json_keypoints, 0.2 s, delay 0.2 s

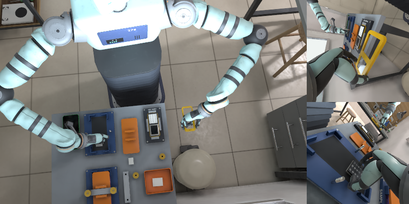R 446 -199 17, 0 0 -100, 7 100 0, 21, tips 14 15 91, 14 61 92, 5 37 57. L 473 215 74, 49 -4 -87, 7 100 0, 28, tips 13 -12 104, 13 -68 105, 5 -38 52. Camera 621 18 1179, -25 5 -97, 18 98 0
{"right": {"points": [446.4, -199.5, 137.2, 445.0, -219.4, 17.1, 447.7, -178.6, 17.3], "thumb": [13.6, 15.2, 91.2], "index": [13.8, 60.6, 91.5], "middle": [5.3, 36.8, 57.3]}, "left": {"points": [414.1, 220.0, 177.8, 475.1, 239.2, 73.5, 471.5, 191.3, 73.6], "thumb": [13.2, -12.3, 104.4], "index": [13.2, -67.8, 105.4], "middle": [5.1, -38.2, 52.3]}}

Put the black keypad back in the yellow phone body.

{"right": {"points": [446.3, -200.0, 151.6, 445.3, -212.4, 31.5, 447.0, -186.6, 31.7], "thumb": [14.1, 24.8, 88.6], "index": [15.0, 50.5, 88.1], "middle": [5.3, 36.8, 53.8]}, "left": {"points": [414.1, 219.9, 178.0, 474.5, 231.8, 73.6, 472.0, 198.3, 73.8], "thumb": [14.3, -34.3, 99.4], "index": [15.1, -45.4, 101.1], "middle": [5.1, -38.0, 51.7]}}
